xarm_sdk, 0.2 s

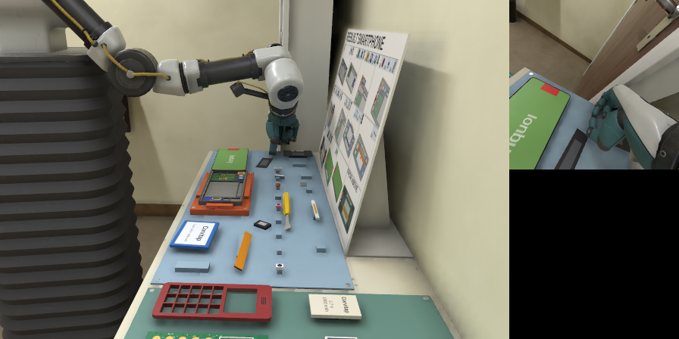R 535 -139 822, -7 2 -100, 25 97 0, 0, tips 18 35 106, 19 54 108, 6 44 66, -10 40 59, -21 40 54. Base. Camera 361 -1104 1132, 12 93 -34, 99 -13 0
arm.set_servo_cartesian([535.2, -138.6, 821.6, -180.0, -4.1, 165.3])
arm.set_gripper_position(0)
arm.move_thumb(17.7, 35.1, 106.5)
arm.move_index(18.8, 53.9, 108.2)
arm.move_middle(6.3, 43.8, 66.4)
arm.move_ring(-9.9, 40.4, 59.4)
arm.move_little(-21.4, 40.0, 53.8)
base.move(0.0, 0.0, 0.0)

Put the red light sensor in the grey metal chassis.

arm.set_servo_cartesian([529.7, -144.9, 843.0, -179.5, -4.3, 165.8])
arm.move_thumb(18.0, 37.8, 105.0)
arm.move_index(19.1, 50.6, 106.5)
arm.move_middle(6.2, 43.7, 66.2)
arm.move_ring(-10.4, 41.0, 59.1)
arm.move_little(-21.4, 40.9, 52.9)
